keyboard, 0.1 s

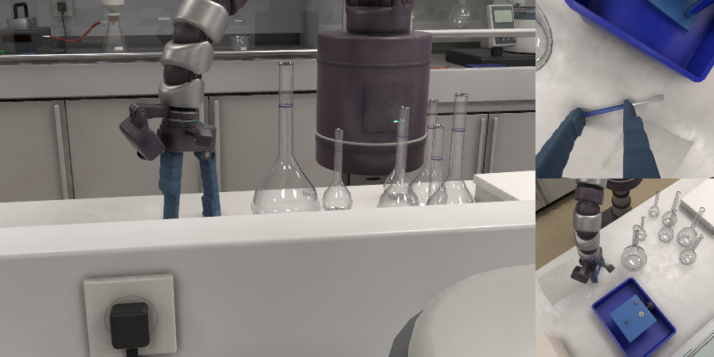R -179 422 1113, -10 99 -10, -71 -14 -69, 83. Camera 439, 0 29 96, 100 0 0

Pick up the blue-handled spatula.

> x10
